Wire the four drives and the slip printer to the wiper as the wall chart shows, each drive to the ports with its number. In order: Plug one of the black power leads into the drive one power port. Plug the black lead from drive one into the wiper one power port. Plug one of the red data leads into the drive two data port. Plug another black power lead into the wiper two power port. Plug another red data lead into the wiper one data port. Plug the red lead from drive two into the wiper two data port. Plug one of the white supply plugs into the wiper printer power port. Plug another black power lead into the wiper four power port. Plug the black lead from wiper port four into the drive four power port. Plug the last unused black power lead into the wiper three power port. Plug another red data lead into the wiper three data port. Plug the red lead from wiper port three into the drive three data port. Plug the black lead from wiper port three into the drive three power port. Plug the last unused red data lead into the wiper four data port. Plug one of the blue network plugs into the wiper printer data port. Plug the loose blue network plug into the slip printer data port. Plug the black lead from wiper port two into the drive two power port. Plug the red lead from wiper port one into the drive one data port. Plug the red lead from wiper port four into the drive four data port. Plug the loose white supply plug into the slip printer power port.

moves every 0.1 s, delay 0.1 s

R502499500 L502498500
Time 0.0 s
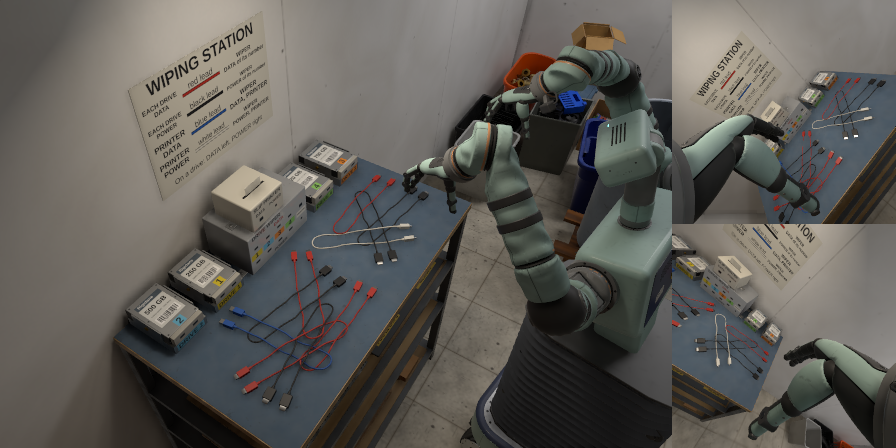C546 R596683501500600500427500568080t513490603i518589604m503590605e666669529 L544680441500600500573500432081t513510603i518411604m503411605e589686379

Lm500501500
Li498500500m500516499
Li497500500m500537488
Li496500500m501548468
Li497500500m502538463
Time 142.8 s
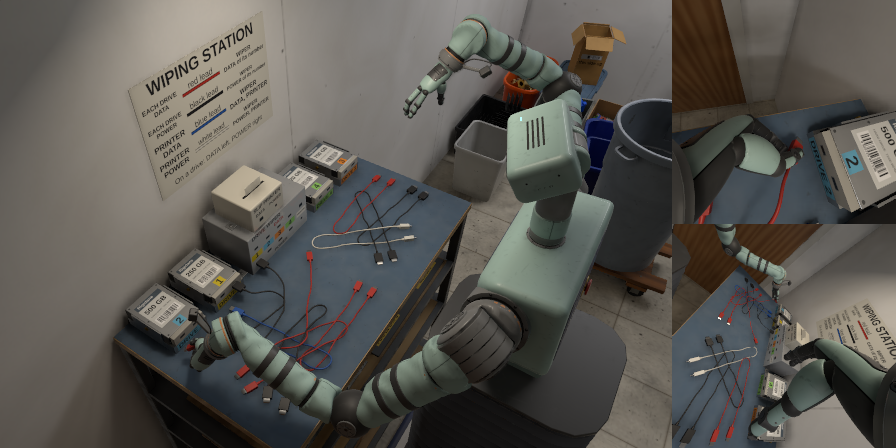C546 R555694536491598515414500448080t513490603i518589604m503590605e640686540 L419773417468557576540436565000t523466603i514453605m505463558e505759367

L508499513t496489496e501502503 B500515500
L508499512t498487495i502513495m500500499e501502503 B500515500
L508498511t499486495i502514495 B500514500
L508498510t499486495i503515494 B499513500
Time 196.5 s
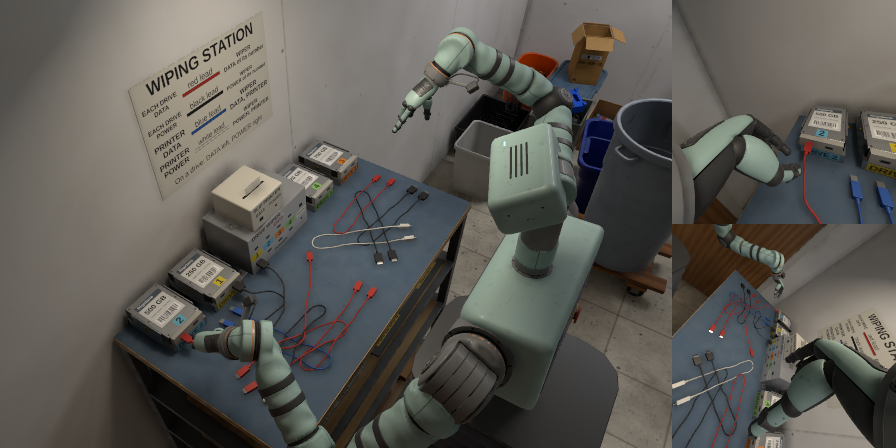C546 R545694521491598515414500448060t513489603i513588604m505536563e631686526 L433751409498584554600500502007t513475605i513446605m505463562e496756336

L512484491487532500500
L512484492487532502500
L513484493487532503500e485477491
L513484493488532504500e487480494
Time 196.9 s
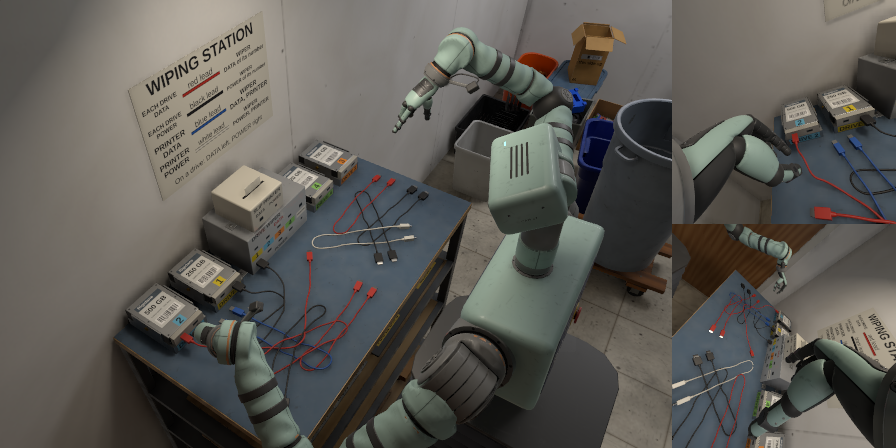C546 R545694521491598515414500448060t513489603i513588604m505536563e631686526 L438746405514593535592500461007t513475605i513446605m505463562e489745329

L514484493489532506500e488481495
L515484493489532508500e490482496
L515485492490531509500e492484497
L516484492492531509500e494486498
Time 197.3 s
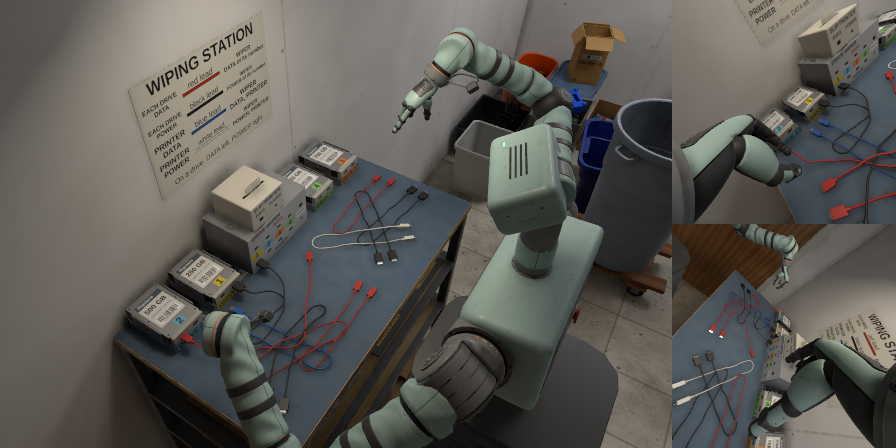C546 R545694521491598515414500448060t513489603i513588604m505536563e631686526 L445740401512599509559500419007t513475605i513446605m505463562e485738327

L517484491493532510500e495488498
L518483490494532512500e496490497
L519483490496531512500e497491495
L520482489497530512500e498492494
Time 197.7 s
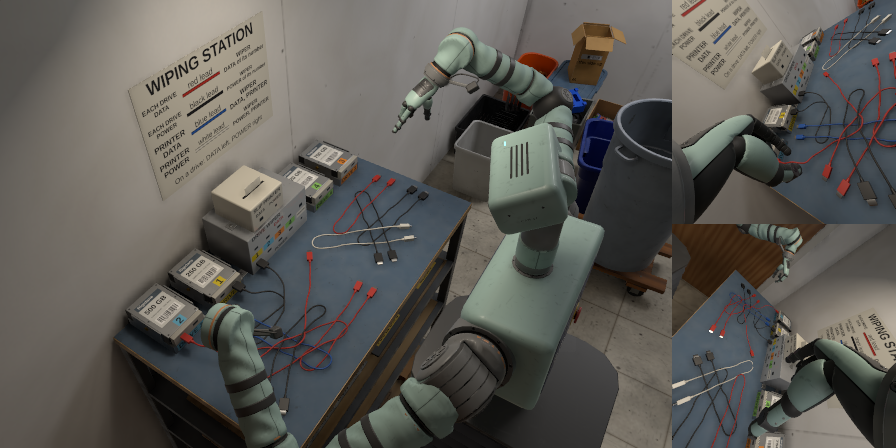C546 R545694521491598515414500448060t513489603i513588604m505536563e631686526 L452734398498600500521500402007t513475605i513446605m505463562e484734325

L520481488498528511500e500493494
L518483489500522509500e501493494
L515486491500516506500e501494494
L509492495500509503500e499496497
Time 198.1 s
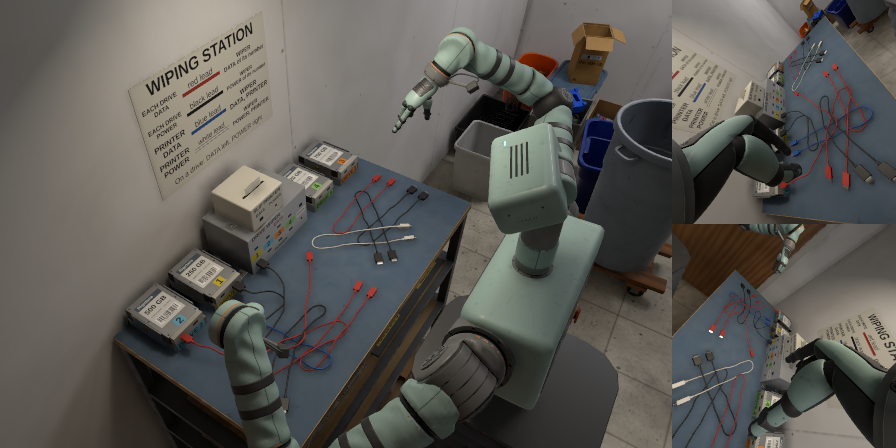C546 R545694521491598515414500448060t513489603i513588604m505536563e631686526 L459727393483599502486499401007t513475605i513446605m505463562e485731322

hold
hold
hold
B500501500
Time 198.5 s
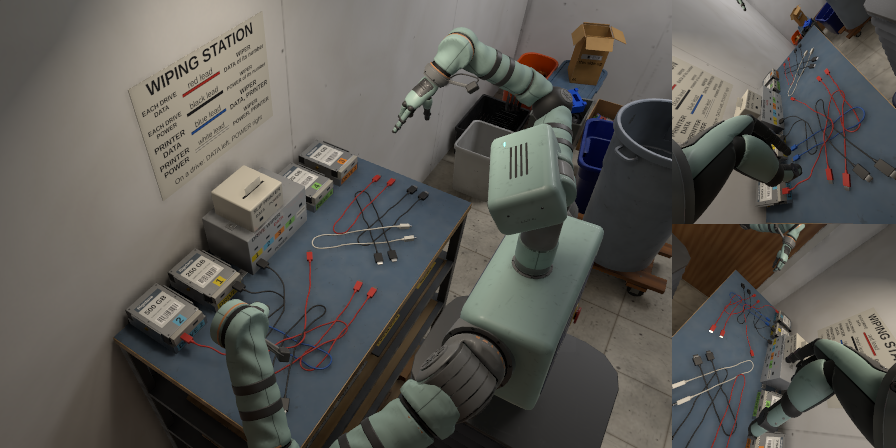C546 R545694521491598515414500448060t513489603i513588604m505536563e631686526 L459727393483598502484499401007t513475605i513446605m505463562e484731321

B500509500
B501523500
B502536500
L495502491 B502547501
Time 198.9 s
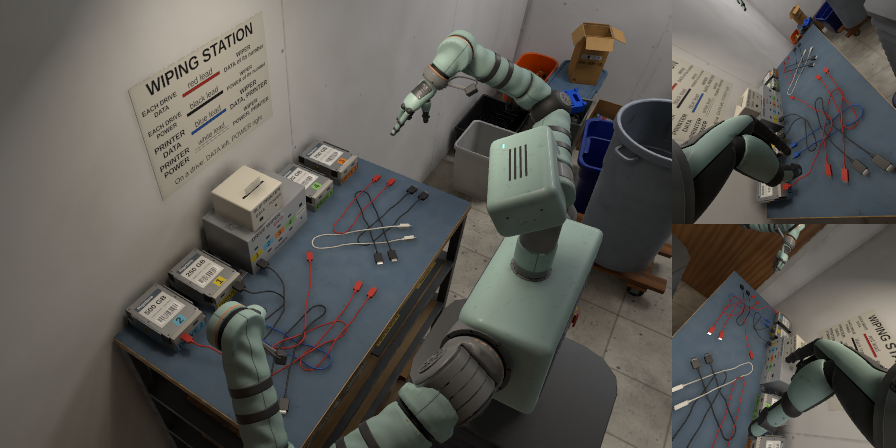C546 R541694515490598515414499449060t513489603i513588604m505536563e625686519 L455726387482598502484499401007t513475605i513446605m505463562e479731314

B502553501
B503552501
B502546501
B501535500
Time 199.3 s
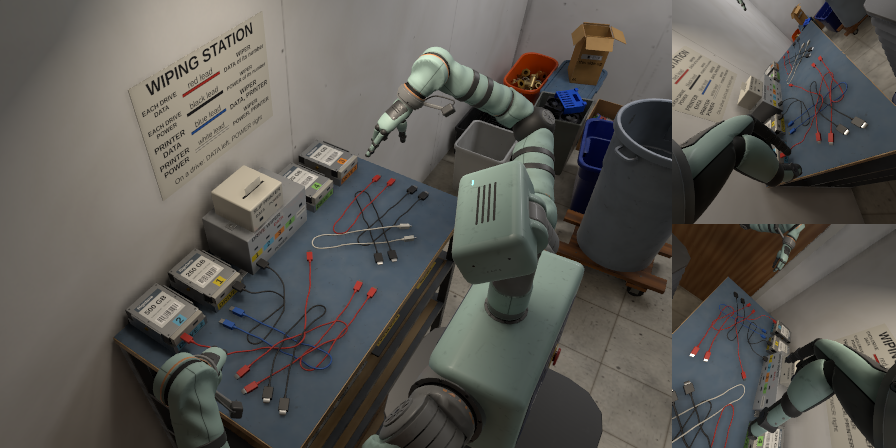C546 R524693494491598516414501448060t513489603i513588604m505536563e612686501 L439727366483599503485500401007t513475605i513446605m505463562e466731295

B501521500
hold
hold
hold
